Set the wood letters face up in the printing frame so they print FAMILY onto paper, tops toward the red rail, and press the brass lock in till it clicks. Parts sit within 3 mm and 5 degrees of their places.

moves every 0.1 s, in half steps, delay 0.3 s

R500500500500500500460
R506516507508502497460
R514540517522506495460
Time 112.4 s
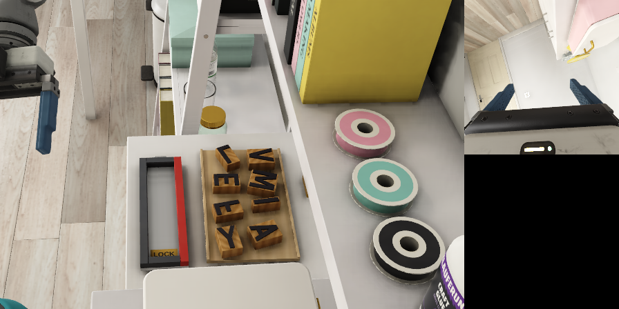C544 R441639392504543410598479494110e369552430

R525566531538512489460
R539586546550518481461
R552594561559522476500
R565594571563524471500
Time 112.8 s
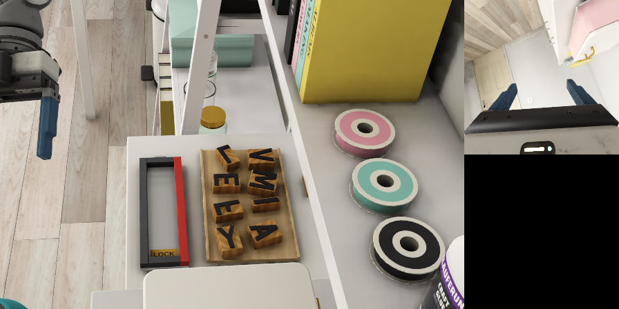C544 R442644394503551414597477489093e371553431

R575584578563528467500
R585572580563532463500
R599558577562534460500
R610544572559538456500
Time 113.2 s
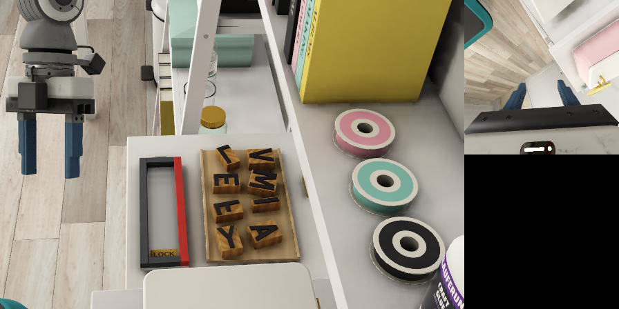C544 R453663407502580441588471463058e380554431

R619528562555540455500
R625516554554542454500
R623504538549542454500
R618494520544542456500
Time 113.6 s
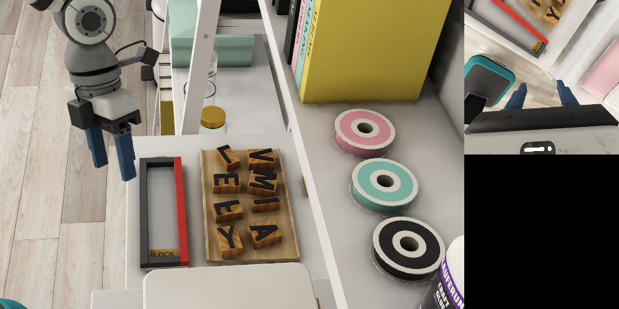C544 R473674422516595475566471431058e391558431

R600488508534536463500
R577486500526528472500
R547490499515516481500
R519494497
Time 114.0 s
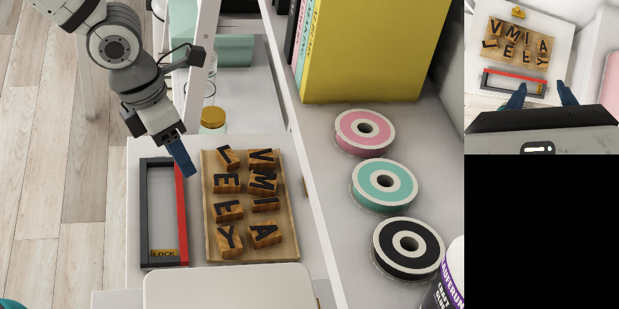C544 R497675429541591497534482408058e400562429

R503498499502502496500
R500498500
hold
R500500500
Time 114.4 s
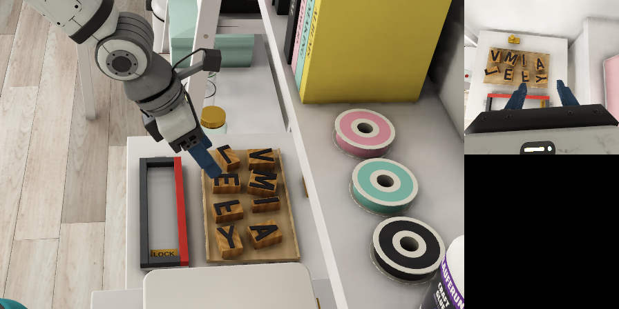C544 R505673429550587500523487403058e404564428

R500510500e500510500
R500526500e500528500
R500544500e502542501
R500554500e504548500
R498554499e504548500
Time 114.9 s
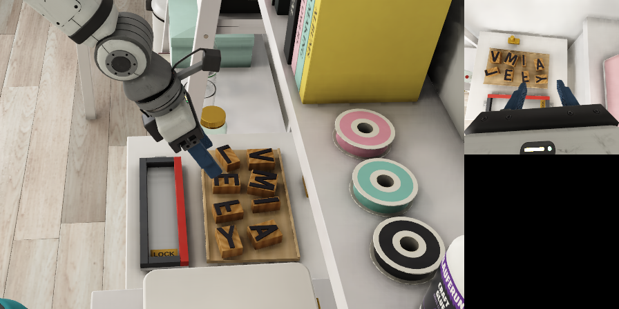C544 R505674429550586500522488403058e404564428

R498548499e500546500
R500544500e500544500
R500538500e498542499
R500526500e493536501
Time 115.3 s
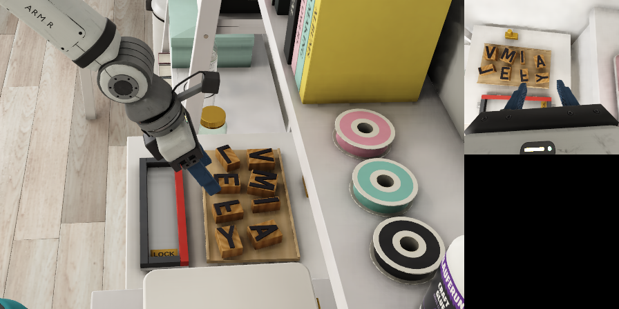C544 R505684429550587500522488403058e405573428

hold
hold
R500500500
hold
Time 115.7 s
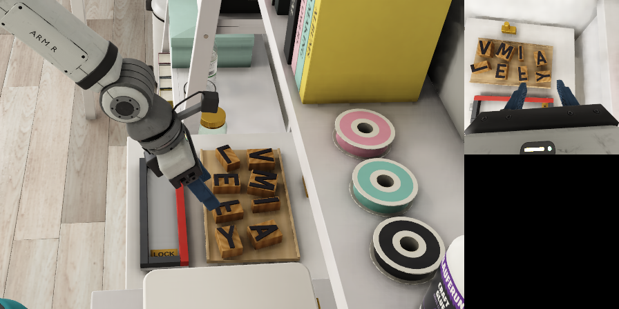C544 R505692429550587500522488403058e404582428

hold
R510526498500500515500
R520556496500500533500
R532584492501500557500
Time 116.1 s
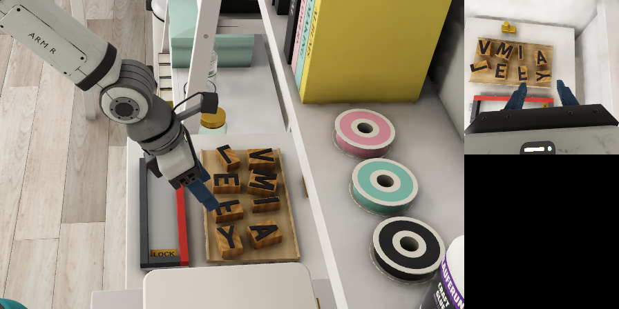C544 R505692429550586500522488403058e404582428

R532588492500500568500
R530576492500500559500
R525556494500500539500
R515528496500500520500
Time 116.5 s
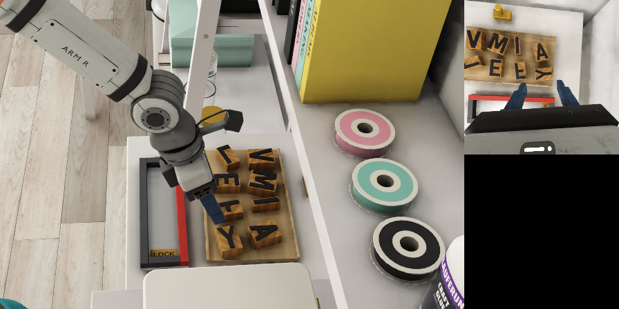C544 R509701428531595500524493403058e416590427

hold
hold
hold
hold
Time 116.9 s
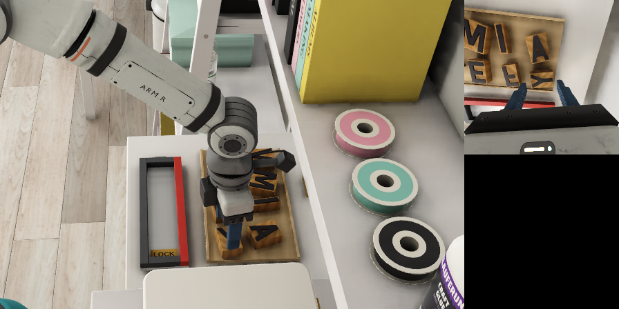C544 R514713427500600500525500403058e434607427

R500506500
R500512500
R502518501
R503520499
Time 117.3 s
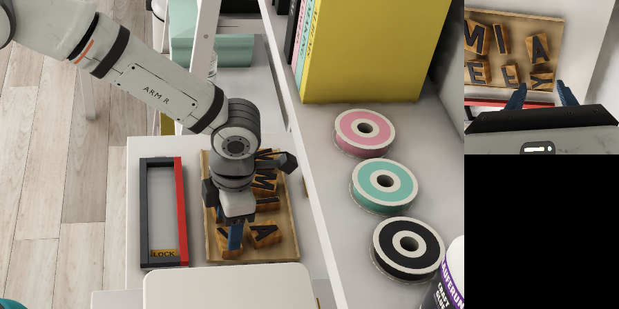C544 R514713427500600500525500403058e434607427

R501518498
R500514500500500500481
hold
hold
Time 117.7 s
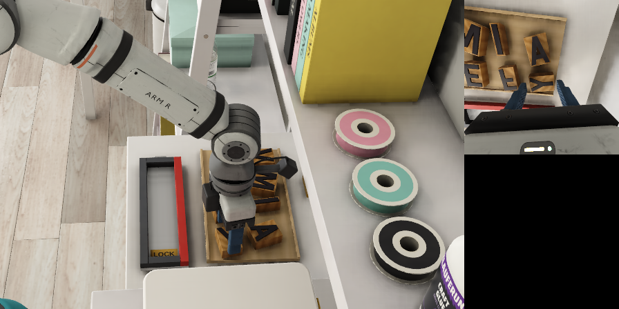C544 R514717427500600500525500403058e435609427

hold
hold
hold
R498484499
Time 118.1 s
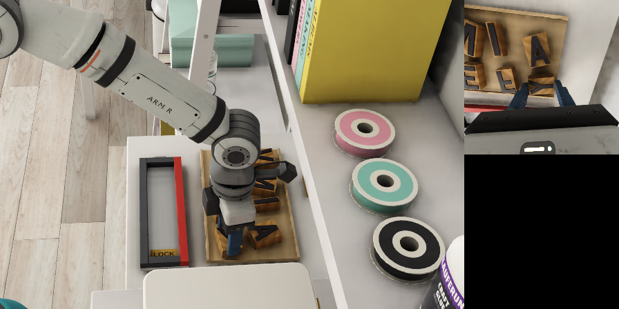C544 R514718427500600500525500403050e436610427

R497470501
R493458506500506500500
R486460518500516500500
R467472544500544500500
R447486568502572501500
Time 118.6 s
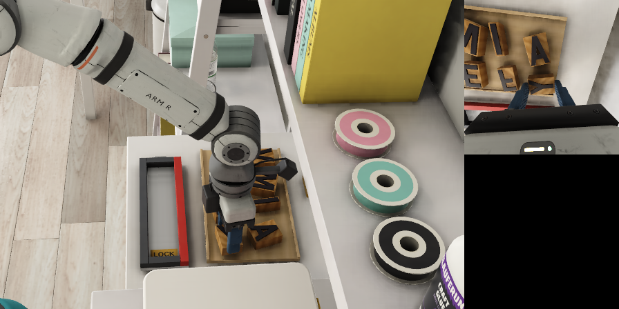C544 R514716427500600500525500403049e435608427

R440496576502588501500
R443500569502592501500
R449500565502592501500
R452500564502592501500
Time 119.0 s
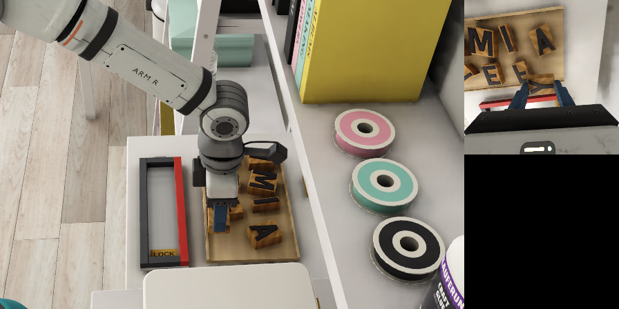C544 R508710435500600500497500400049e429602431

R450500563502594501500
R447500564502594501500
R448502567502588501500
R449506565502578501500
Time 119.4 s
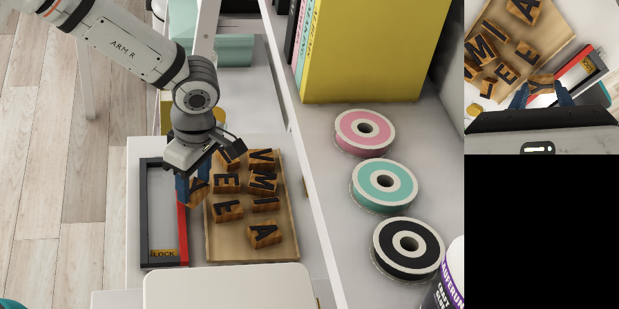C544 R497710448500600500438500422049e423596437

R456508555502558501500
R466508542502540501500
R480504524502522501500
R493502510
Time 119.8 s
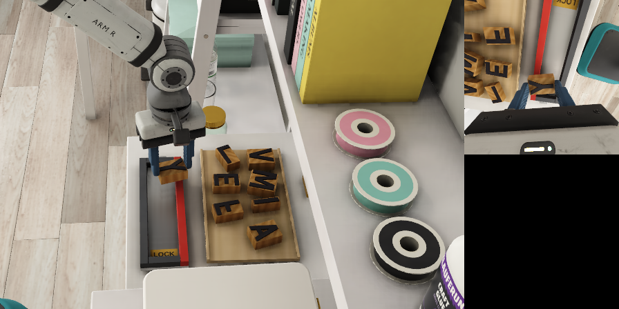C544 R487711461500600500404500471049e417593443

hold
hold
R502504496501498498500
R501508494
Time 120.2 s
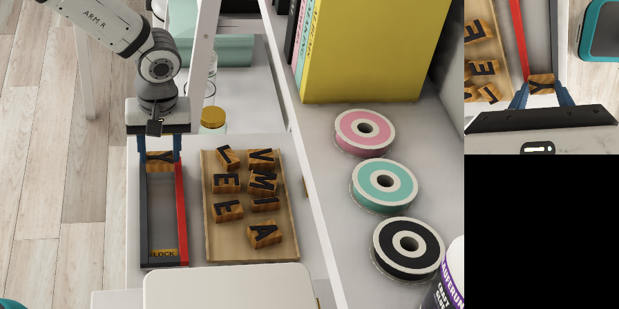C544 R482712467500600500400500490049e415592446

R500514496
R501518498498500499500
R500520500
R500520500
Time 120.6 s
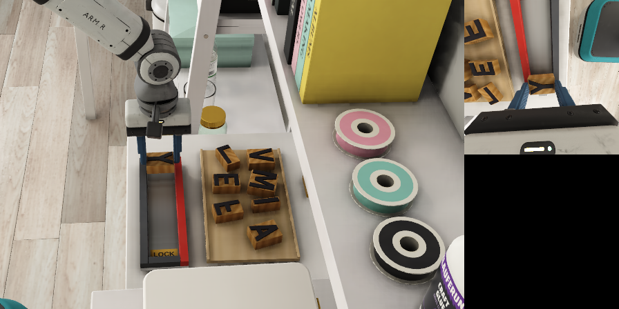C544 R482713466500600501401500489049e416592445

R499516502
R499512502
R499506506
R498504510
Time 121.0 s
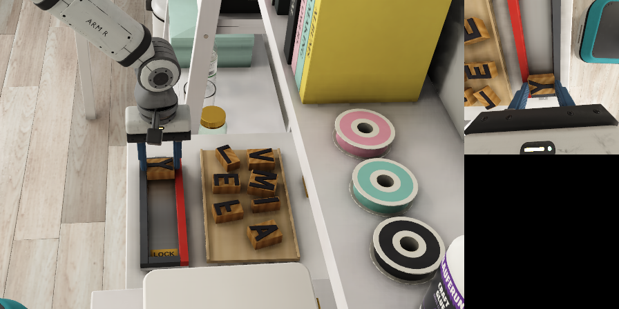C544 R482716466500600500401500489049e418593446

R498502510
hold
hold
R499502502502500501514
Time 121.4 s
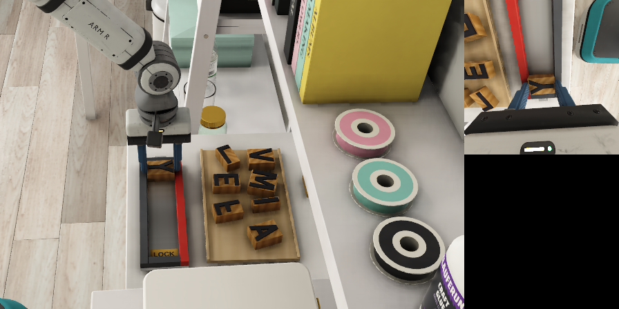C544 R482718467501600500401500489049e418594447

R499502502502500501509
hold
hold
R500492500
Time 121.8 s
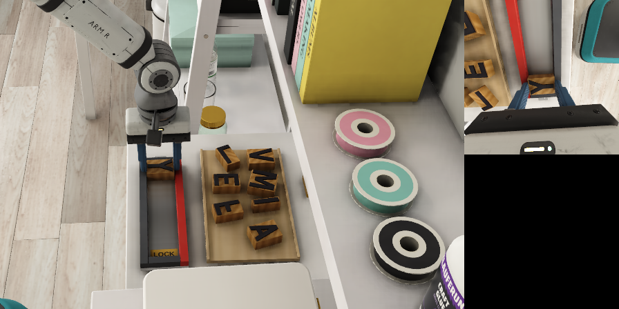C544 R482718467500600500401500490050e418594447

R500480500
R510470502500486500500
R525464507500462500500
R540470514498438499500
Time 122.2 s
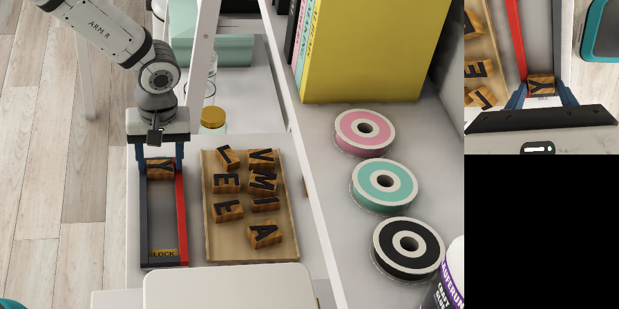C544 R482718468500600500401500490058e418594447

R548482515498420499500
R550494516498410499500
R548500515500406500500
R544500513500406500500
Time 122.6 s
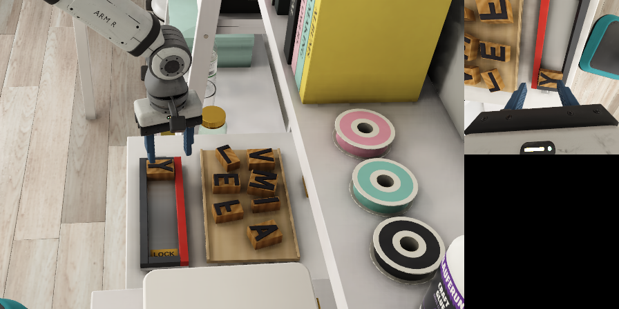C544 R488711469500600500408500460058e418594447

R544500513498406499500
R544502513498406499500
R545502516498406499500
R546504514500410500500
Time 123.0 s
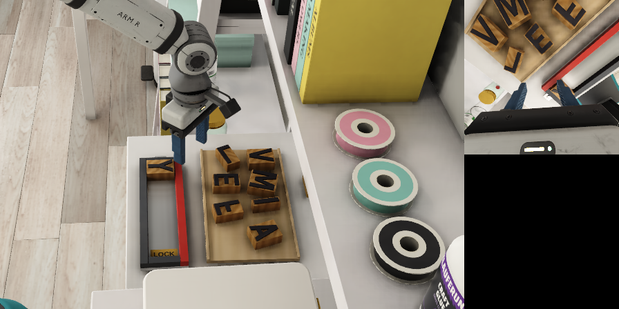C544 R497711472500600500451500413058e423599449

R546506514500416500500
R543508513501428498500
R538506513499444497500
R529504509499466497500
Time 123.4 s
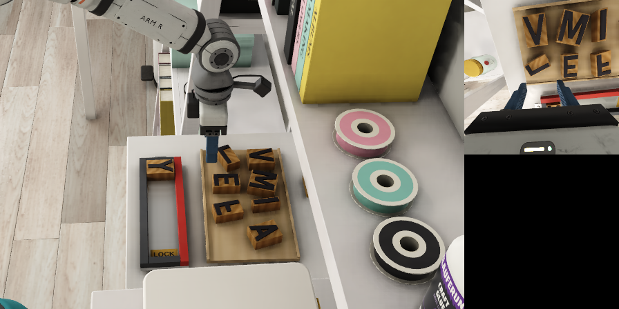C544 R507712475499600500513500401058e429606450

R515502505500484500500
R504500502500496500500
R498500499
hold
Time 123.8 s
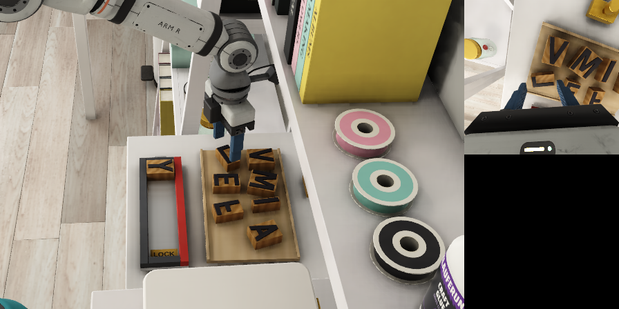C544 R514713478500600500546500411058e434612452

hold
R501506498
R501512498
R500518496
R499520497
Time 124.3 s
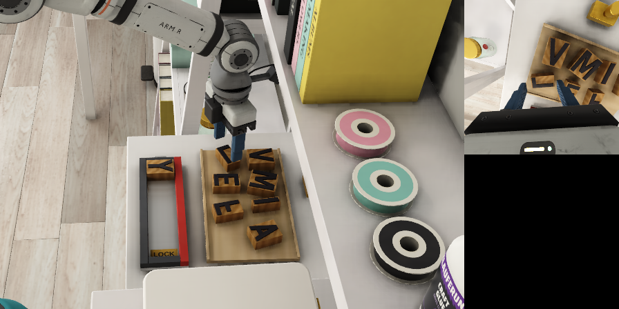C544 R514713478500600500547500411058e435613452

R501518498
R500514500500500500481
R500506500
hold
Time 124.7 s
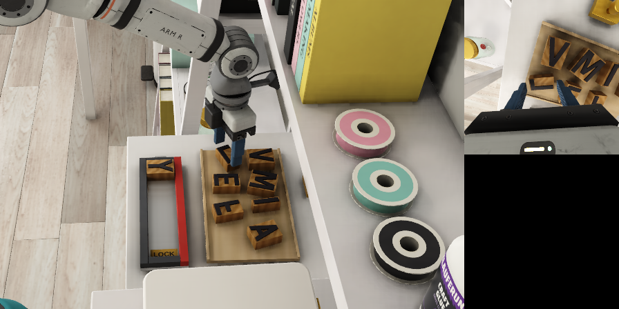C544 R514717477500600500546500411058e435614452

hold
hold
hold
hold
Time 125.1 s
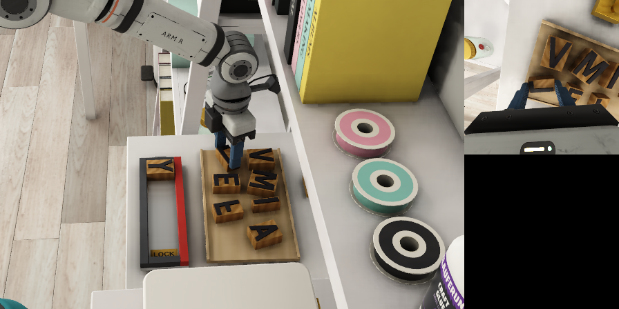C544 R514718477500600500546500411050e436615452

hold
R500484500
R498468499500498500500
R488456492500492500500
R472460485500478500500
R448474470500450500500
R428488456498420499500
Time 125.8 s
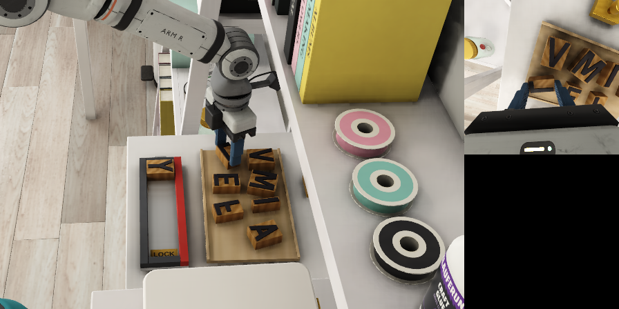C544 R514716477500600500547500412049e435614452

R421496451498406499500
R424498455497402501500
R429502457497408501500
R430504460497416501500
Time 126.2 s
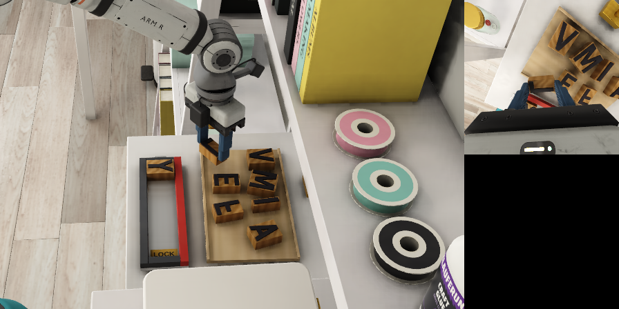C544 R505710472500600500573500431049e428604448

R438504463500434500500
R450504471500454500500
R472502483500476500500
R489500495
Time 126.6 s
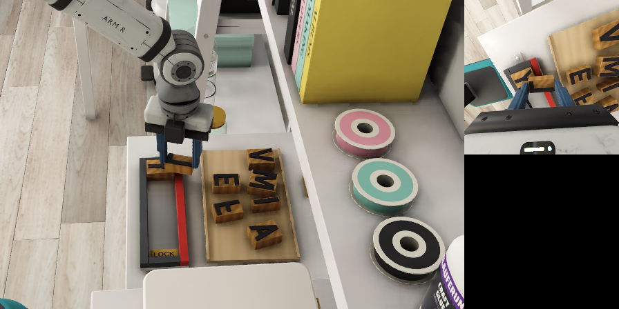C544 R490710463500600500599500488049e419594444

hold
hold
R500500500
R501504498
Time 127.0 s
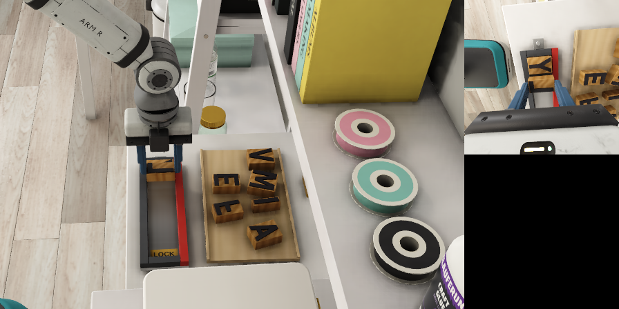C544 R483711459500600500599500510049e415590442

R501510498499500502500
R501516498
R500518500
R500520500
R500520500
